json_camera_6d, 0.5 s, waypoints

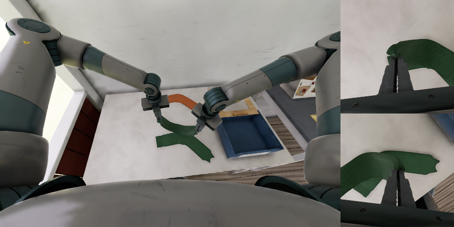R 156 87 629, -4 53 85, 68 63 -37, 4. L -67 25 674, 4 55 84, 99 -15 6, 4. Base. Head 0 56. Camera 759, 0 -56 -83
{"right": {"position": [0.156, 0.087, 0.629], "rotation": [0.732, -0.564, 0.381, 0.680, 0.635, -0.367], "gripper": 0.004}, "left": {"position": [-0.067, 0.025, 0.674], "rotation": [-0.160, -0.823, 0.545, 0.986, -0.153, 0.059], "gripper": 0.004}, "base": [0.000, 0.000, 0.000], "head": [0.001, 0.978]}

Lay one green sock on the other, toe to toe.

{"right": {"position": [0.215, 0.114, 0.628], "rotation": [0.708, -0.585, 0.396, 0.705, 0.615, -0.353], "gripper": 0.006}, "left": {"position": [-0.010, 0.058, 0.668], "rotation": [-0.196, -0.817, 0.543, 0.980, -0.185, 0.075], "gripper": 0.006}, "base": [0.000, 0.000, 0.000], "head": [0.001, 0.977]}
